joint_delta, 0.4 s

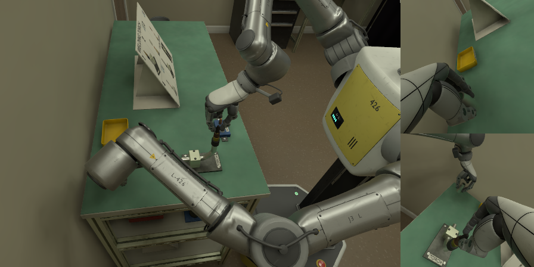R joints 126 44 -106 115 -99 59 -85, 523 -1 178, 0 0 -100, 99 11 0, 4, tips 16 36 134, 17 63 135, 7 49 69, -11 45 61. L joints 70 32 -42 66 82 -73 -27, 799 104 77, 0 0 -100, -42 91 0, 17, tips 16 -32 134, 25 -66 136, 7 -66 135, -11 -47 60. Torso joints 652. Base. Camera 638 488 688, -9 -67 -74, -100 5 8

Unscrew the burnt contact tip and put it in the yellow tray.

R500501500500499499501503t500499500i499504500m500500500r500500500 L500500500501500500501485t496484495i499510496m500506498r500501500 B500500500
